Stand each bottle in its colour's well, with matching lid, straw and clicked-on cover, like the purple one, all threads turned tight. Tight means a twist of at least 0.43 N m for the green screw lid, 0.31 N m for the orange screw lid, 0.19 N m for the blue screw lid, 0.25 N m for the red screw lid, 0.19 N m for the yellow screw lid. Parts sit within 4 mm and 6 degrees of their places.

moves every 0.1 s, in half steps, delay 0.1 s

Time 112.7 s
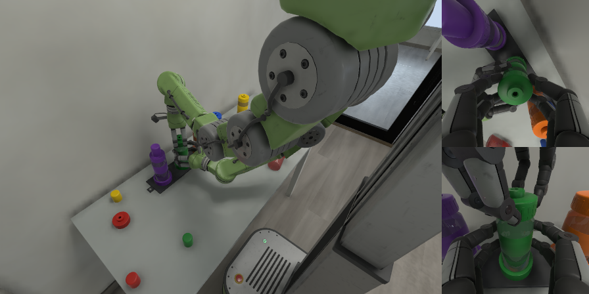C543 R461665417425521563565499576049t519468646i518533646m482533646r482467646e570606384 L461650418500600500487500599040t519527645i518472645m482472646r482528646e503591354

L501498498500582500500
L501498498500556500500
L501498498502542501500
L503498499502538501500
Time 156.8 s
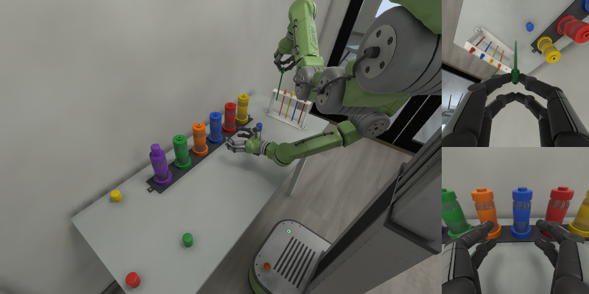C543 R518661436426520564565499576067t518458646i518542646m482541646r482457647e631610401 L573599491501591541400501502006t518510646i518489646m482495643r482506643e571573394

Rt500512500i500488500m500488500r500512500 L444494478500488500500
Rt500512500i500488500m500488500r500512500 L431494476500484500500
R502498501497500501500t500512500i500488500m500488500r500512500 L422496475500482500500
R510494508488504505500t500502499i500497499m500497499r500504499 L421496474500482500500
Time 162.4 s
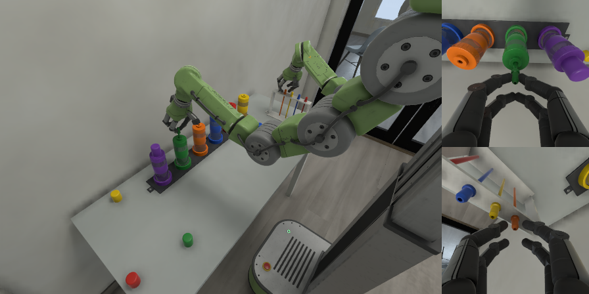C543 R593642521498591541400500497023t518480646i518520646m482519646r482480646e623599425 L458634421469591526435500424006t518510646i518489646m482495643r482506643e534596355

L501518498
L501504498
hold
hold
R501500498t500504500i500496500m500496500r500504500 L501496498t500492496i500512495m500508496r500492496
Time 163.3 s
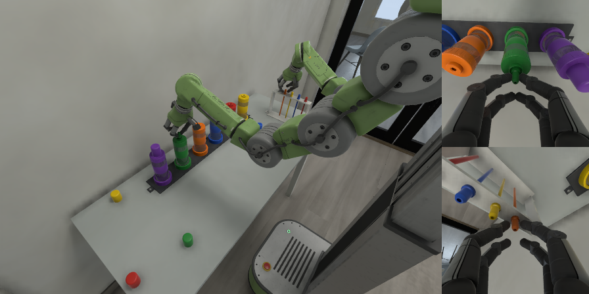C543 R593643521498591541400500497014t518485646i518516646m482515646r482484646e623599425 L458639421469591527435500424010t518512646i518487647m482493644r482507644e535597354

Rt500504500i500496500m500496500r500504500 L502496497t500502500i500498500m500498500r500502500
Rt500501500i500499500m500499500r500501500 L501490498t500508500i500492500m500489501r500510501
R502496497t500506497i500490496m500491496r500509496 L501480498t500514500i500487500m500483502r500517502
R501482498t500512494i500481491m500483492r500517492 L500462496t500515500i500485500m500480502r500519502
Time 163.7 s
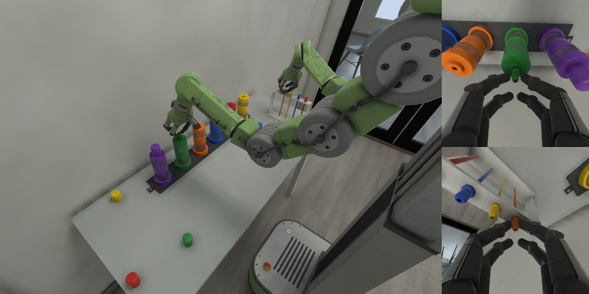C543 R593643521498591541400500497009t518488647i518513647m482511646r482488646e623599425 L458638421469591527435500424021t518518647i518482646m482487645r482514644e535597354

R501464498t500516492i500477488m500479489r500521489 L503450490t500510500r500514501
R501432498t500515493m500484492r500516492 L506452469497500498500t500505500m500492501r500508501
R502406497t500515493i500477489m500484492r500516492 L508462448496500495500m500496500
R501390498i500478489 L511480431495500493500m500498500
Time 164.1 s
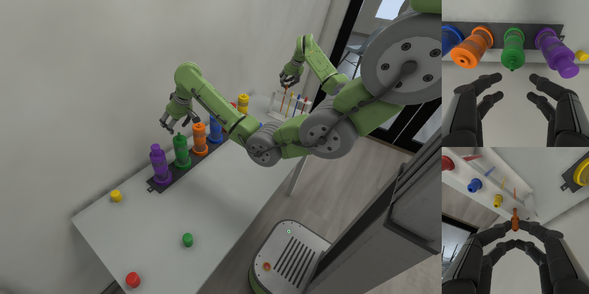C543 R593633521498591541400499497006t518489645i518511645m482505643r482494643e623598426 L459629417469592526435500424046t518531647i518469647m482470647r482530646e534596354

R499386497 L511496422495500493500r500501500
R499386497 L512512420493500492500
R494390494 L513520423493500492500
R468414480501494498500 L512524424493500492500
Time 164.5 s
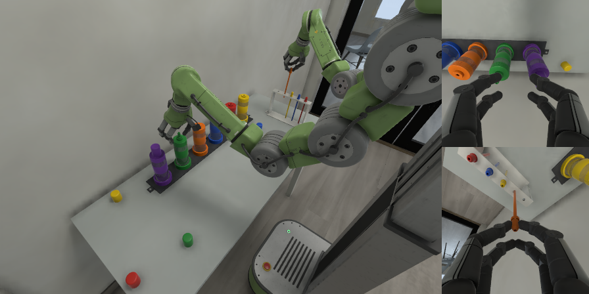C543 R593612520498591541400499497005t518489645i518511645m482505643r482494643e620591431 L461628403473594523435500424047t518531647i518469647m482469646r482531647e536599348

R439442462499486497500 L511526426493500492500
R420468446498478499500 L511530426493500492500
R411486442500472500500 L512534429493500492500
R409494438500468500500 L512534429492500493500
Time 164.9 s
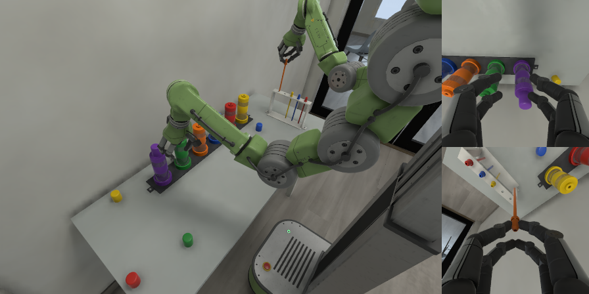C543 R579599512494591541401500485005t518489645i518511645m482505643r482494643e616584432 L463635386479596518435501424047t518531647i518469647m482469646r482531647e540601341

R409496438500466500500e479494479 L511534431492500493500
R408496440499466502500e477492483 L513536432491500491500e512510479
R409494441499468502500 L513536432493498492500
R409496441499468502500 L513538432492498493500
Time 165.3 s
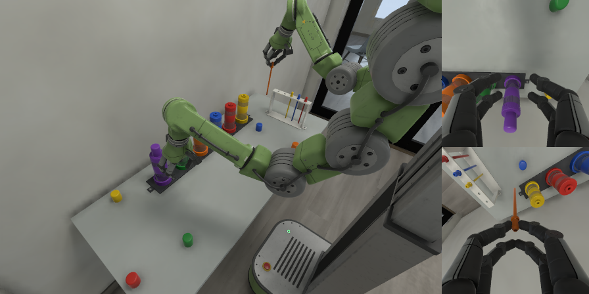C543 R559598499485591538408501462005t518489645i518511645m482505643r482494643e611584427 L466643371485598513435500424047t518531647i518469647m482469646r482531647e543603336

R409492441499466502500 L510536432492500493500
R408496440500466500500 L513538432493500492500
R408494440500468500500 L513538432493500492500
R409496441499468502500 L513536432492500493500
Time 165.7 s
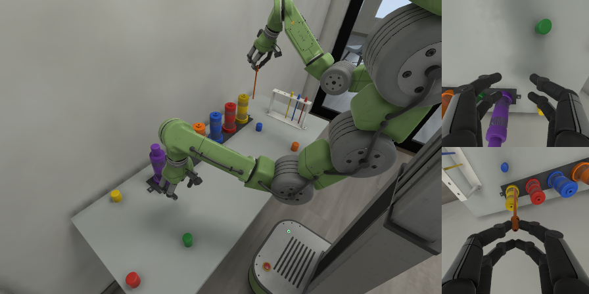C543 R539597487477591534419501441005t518489645i518511645m482505643r482494643e604583425 L468651357490599509436501423047t518531647i518469647m482469646r482531647e547605332

R409494441499466502500 L512536433492500493500
R411494442499466502500 L512536433493500492500
R409494441499466502500 L512536433493500492500
R408494442501468503500 L511532440492500493500
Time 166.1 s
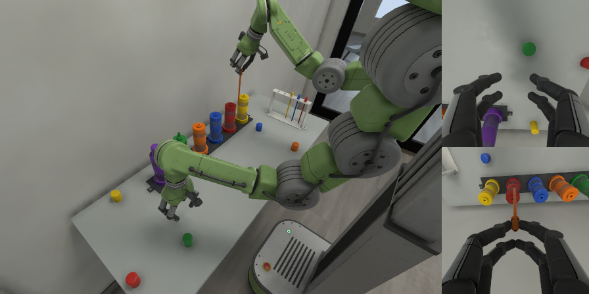C543 R519596474470591527436501424005t518489645i518511645m482505643r482494643e595580424 L470659342496600504436501424047t518531647i518469647m482469646r482531647e548606329

R408494442501468503500 L510528449494500494500
R411494442499468502500 L510520462495500497500
R411494442499466502500 L506512476497500498500
R412494444499468502500
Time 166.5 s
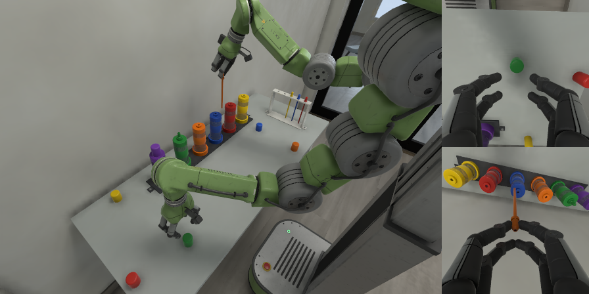C543 R498595461464592519455501411005t518489645i518511645m482505643r482494643e585576423 L472665332500600500435500424047t518531647i518469647m482469646r482531647e549607327

R418494450499470502500
R439496462501476503500
R462496474501484503500
R485498490 L504498500
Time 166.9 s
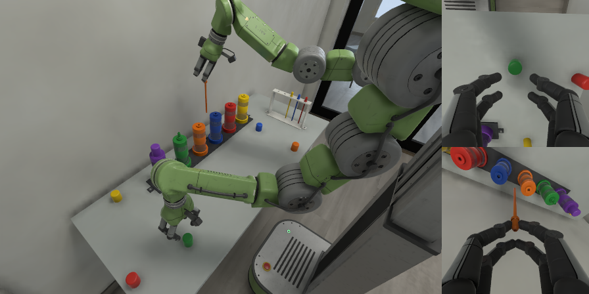C543 R483595452462592512472501404005t518489645i518511645m482505643r482494643e574570421 L472665332500600500435500424047t518531647i518469647m482469646r482531647e549607327

R498496499499498502500
hold
R503498502
hold
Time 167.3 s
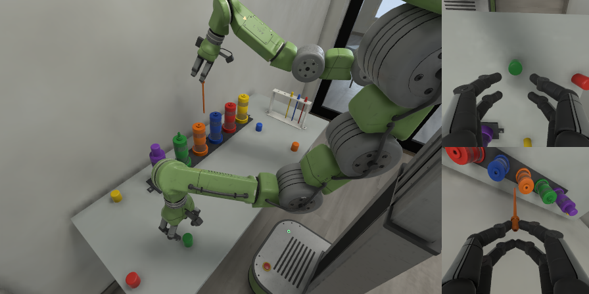C543 R481595451461591510475500403005t518489645i518511645m482505643r482494643e573569421 L472665332500600500435500424047t518531647i518469647m482469646r482531647e549607327

hold
R504498500
R506498501 L503496502
hold
hold
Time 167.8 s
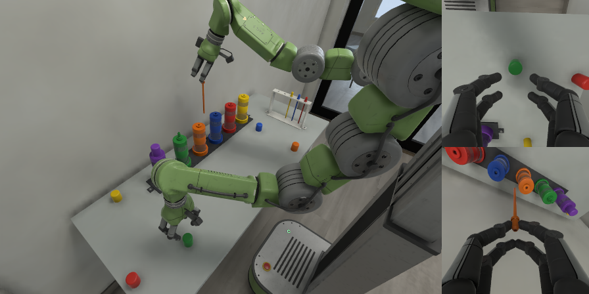C543 R481595451461591510475500403005t518489645i518511645m482505643r482494643e573569421 L472665332500600500435500424047t518531647i518469647m482469646r482531647e549607327

R503498502
hold
R500500496
R495502484
R485508469
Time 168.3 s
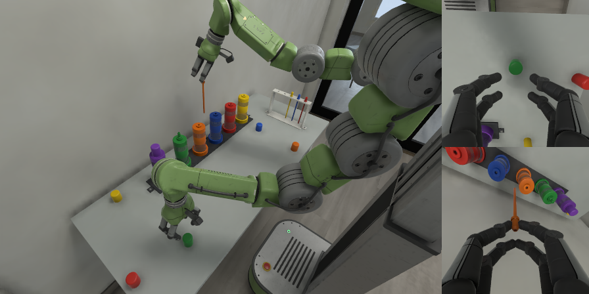C543 R481595451461591510475500403005t518489645i518511645m482505643r482494643e573569421 L472665332500600500435500424047t518531647i518469647m482469646r482531647e549607327

R475518454
R477524455
R486526472
R497520489
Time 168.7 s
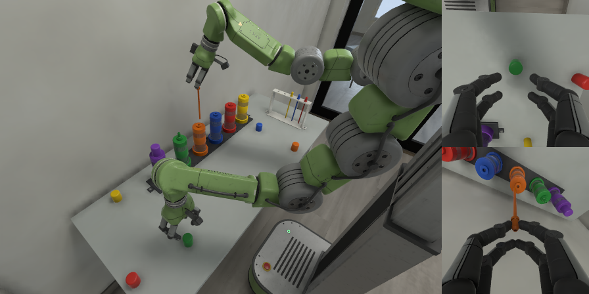C543 R476599443461591510475501403005t518489645i518511645m482505643r482494643e571569418 L472665332500600500435500424047t518531647i518469647m482469646r482531647e549607327

hold
hold
hold
hold
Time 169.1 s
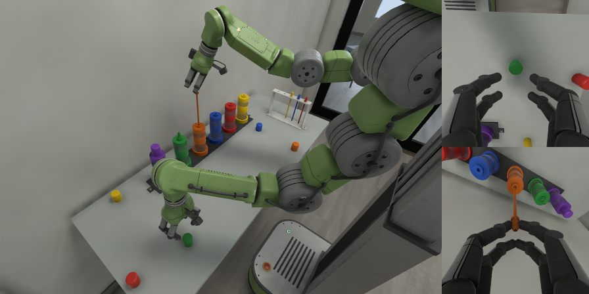C543 R475601441461591510475500403005t518489645i518511645m482505643r482494643e571570417 L472665332500600500435500424047t518531647i518469647m482469646r482531647e549607327

R502502497499498502500 L501514498
R502508497 L502532501
R504514500 L503552502
R504522500 L502560501
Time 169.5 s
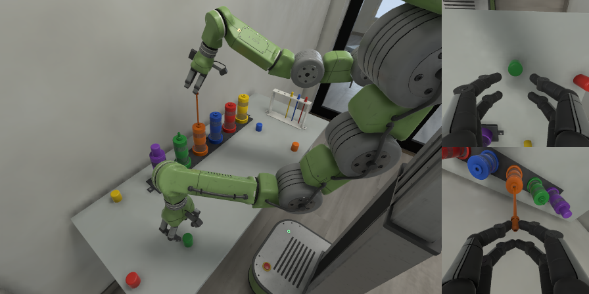C543 R475602441460591510476500403005t518489645i518511645m482505643r482494643e571571417 L472668332500600500435500424047t518531647i518469647m482469646r482531647e549607327

R504548500 L503550499
R504574500 L503532499
R504594500 L502514501
R503602499 L504504500
